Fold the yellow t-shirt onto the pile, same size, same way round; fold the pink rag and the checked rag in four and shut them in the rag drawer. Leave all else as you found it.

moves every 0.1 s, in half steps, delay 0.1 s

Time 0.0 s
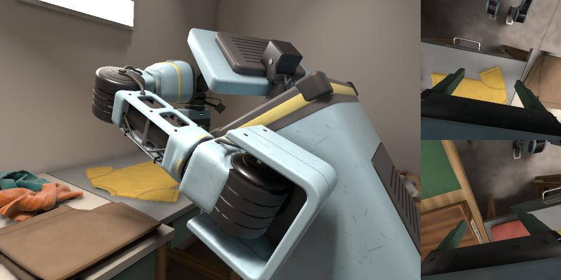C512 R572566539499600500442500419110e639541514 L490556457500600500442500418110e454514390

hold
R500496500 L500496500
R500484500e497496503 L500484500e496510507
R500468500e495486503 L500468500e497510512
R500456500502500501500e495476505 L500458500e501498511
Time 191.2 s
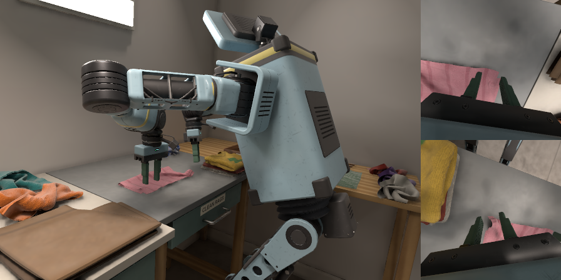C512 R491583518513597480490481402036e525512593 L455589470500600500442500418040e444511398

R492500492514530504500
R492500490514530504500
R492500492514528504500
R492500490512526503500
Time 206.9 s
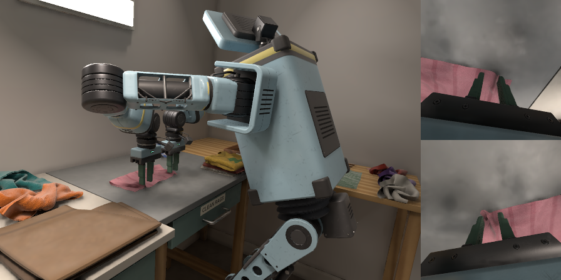C512 R467595518500600500456500410031e513513574 L449594479500600500456500410030e440512407

R500504500 L500504500
hold
R500500500
hold
R500502500 L500502500
hold
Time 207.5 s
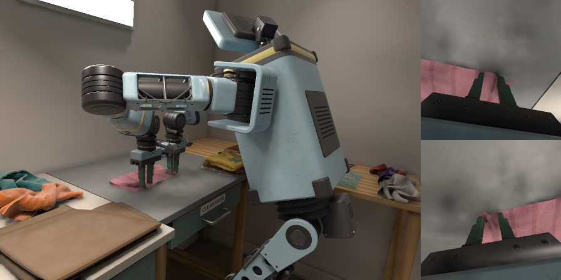C512 R467596518500600500456500410031e513514574 L449595479500600500456500410030e440513408

R500504500 L500502500
R500504500 L500502500
R500504500 L500504500
R500504500 L500504500
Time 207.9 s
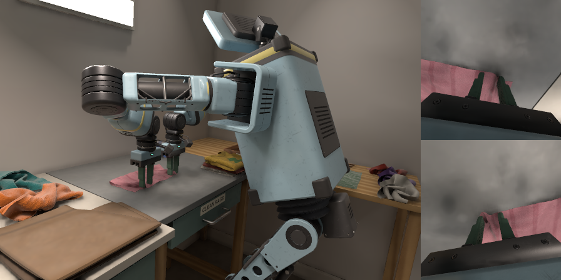C512 R467596518501600500456500410031e513515574 L449596479500600500456500410030e439513408

R500504500 L500504500
hold
R500502500
hold
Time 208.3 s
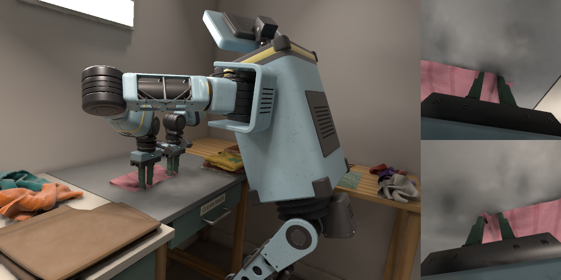C512 R467597518500600500456500410031e513515574 L449597479500600500456500410030e439513408

hold
R500500500500500500497
R500500500500500500496
R500502500 L500502500
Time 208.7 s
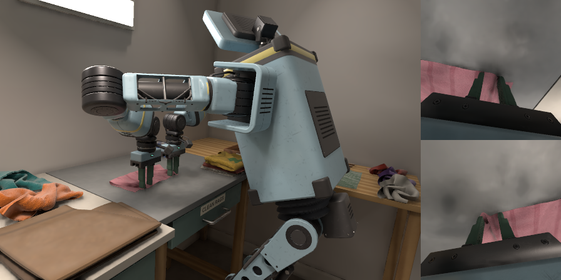C512 R467597518500600500456500410029e513516574 L449597479500600500456500410030e439513408

R500504500500500500503 L500504500
R500506500 L500506500
L500506500
R500506500 L500504500
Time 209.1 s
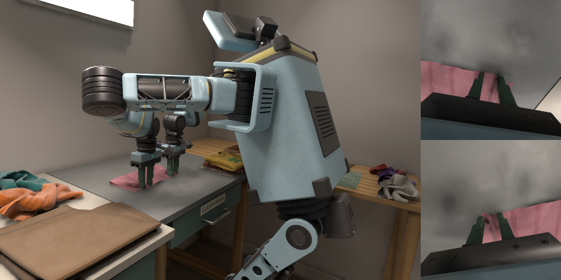C512 R467598518500600500456500410030e513516574 L449597479500600500456500410030e439514408

L500504500
hold
hold
R502506501500500500540 L498502499500500500540
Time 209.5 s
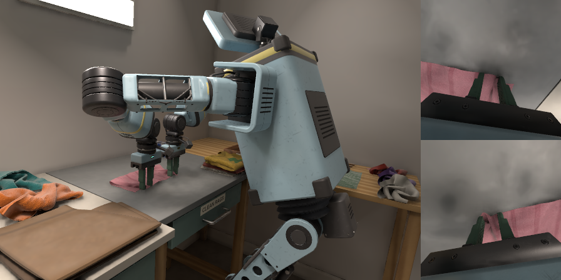C512 R467598518500600500456500410030e513516574 L449598479500600500456500410030e439514408

R503506505 L497502495
R504504509 L496502491
R506504510 L495502488
R506504510 L493504488
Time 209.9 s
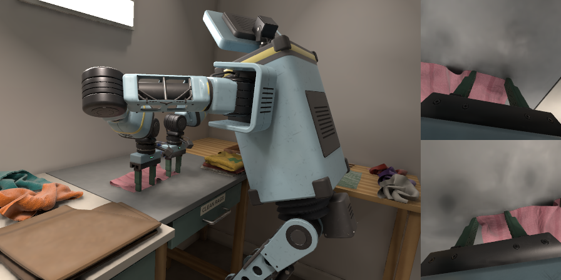C512 R467598519500600500456500410065e514516575 L448598478500600500456500410069e440514407

R507504512 L494504490
R507504514 L495502488
R505504512 L495504488
R506504510 L494504490
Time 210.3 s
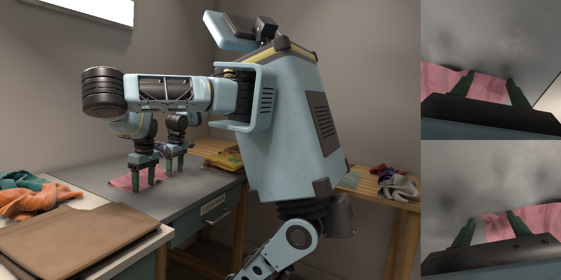C512 R468598521500600499456499410070e515516577 L447598476500600500456500410070e441514405

R504504509
R502504507 L497504495
hold
hold
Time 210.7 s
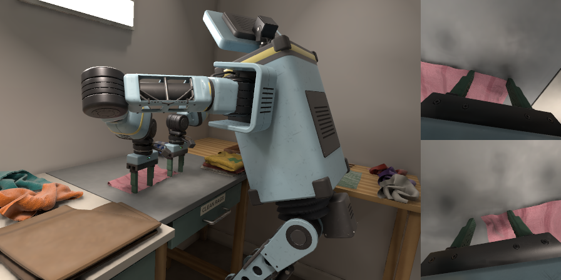C512 R469598522499600499456499410070e515516578 L447598475500600500456500410070e441514404

hold
R501496504502502499494 L499498498500502500494
R501486504502504499500 L499490498
R499478502502504499494 L500482500500504500500
R500474500501506498500 L502480501498504499494
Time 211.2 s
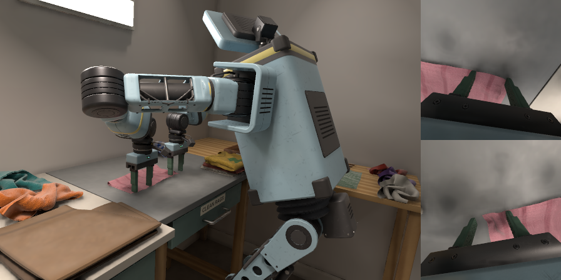C512 R469596523500600500455500411058e515515579 L447597474500600501455500411064e442514403

R501472498501506498494 L500478500498504499500
R500470500500506500500 L499476502500504500494
R500472500500510500494 L500476500500506500500
R499474502502514501500 L500476500500506500494
